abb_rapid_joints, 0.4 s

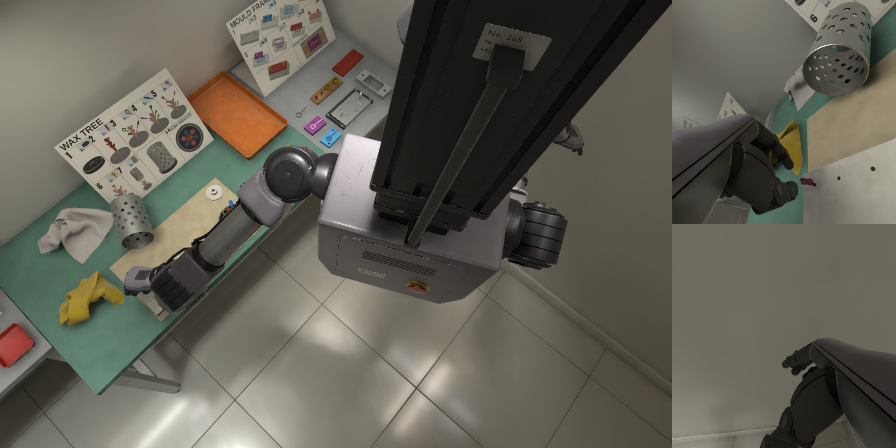R joints 23 9 79 -22 -77 55, 584 -423 273, 6 -1 -100, 56 -83 4, 96, tips 15 -12 123, 26 105 124, 5 106 125, -16 106 122, -40 102 103. L joints -56 33 62 -32 -44 135, -148 682 72, -34 24 -91, -6 -97 -23, 5, tips 15 -32 124, 22 -61 125, 5 -43 74, -11 -40 66, -27 -38 60. Torso joints 694. Base. Camera -347 65 1432, 39 7 -92, 27 -96 4
T_ROB_R: MoveAbsJ [23.1,8.8,78.9,-22.3,-76.8,55.5], vmax, fine, tool0;
T_ROB_R: g_MoveTo 96.0;
T_ROB_R: Set_thumb [15.0,-12.0,123.1];
T_ROB_R: Set_index [25.9,105.4,124.4];
T_ROB_R: Set_middle [5.0,106.3,125.3];
T_ROB_R: Set_ring [-16.1,106.2,121.7];
T_ROB_R: Set_little [-39.7,102.0,103.2];
T_ROB_L: MoveAbsJ [-55.7,33.1,61.7,-31.8,-43.6,135.1], vmax, fine, tool0;
T_ROB_L: g_MoveTo 5.2;
T_ROB_L: Set_thumb [14.7,-32.0,124.0];
T_ROB_L: Set_index [21.7,-61.1,125.4];
T_ROB_L: Set_middle [5.0,-43.3,74.1];
T_ROB_L: Set_ring [-11.3,-40.2,65.9];
T_ROB_L: Set_little [-27.0,-37.6,59.6];
Set_torso [693.7];
Set_base [0.0,0.0,0.0];

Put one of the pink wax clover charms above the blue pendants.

T_ROB_L: MoveAbsJ [-49.9,30.8,53.3,-36.2,-40.2,136.6], vmax, fine, tool0;
T_ROB_L: g_MoveTo 4.9;
T_ROB_L: Set_thumb [14.7,-32.2,124.1];
T_ROB_L: Set_index [21.6,-61.1,125.4];
T_ROB_L: Set_middle [5.0,-43.4,73.3];
T_ROB_L: Set_ring [-11.3,-40.2,66.0];
T_ROB_L: Set_little [-27.0,-37.6,59.7];
